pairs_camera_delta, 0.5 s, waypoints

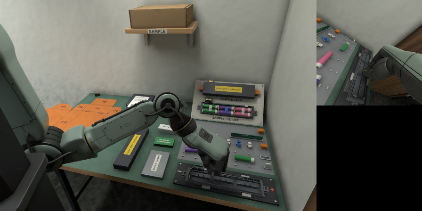R 173 199 645, 14 86 48, 89 10 -45, 0, tips 20 48 149, 22 66 150, 8 53 80, -13 50 71. Base. Camera 578, -6 -86 -51

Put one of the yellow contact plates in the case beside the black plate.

position x=+0 y=+11 z=+6 rotation rx=-0.5 ry=+0.0 rz=+0.3 grip=+1 thumb thumb_x=+1 thumb_y=+5 thumb_z=-1 index index_x=+1 index_y=-5 index_z=-1 middle middle_x=+0 middle_y=+0 middle_z=+0 ring ring_x=+0 ring_y=+0 ring_z=+0
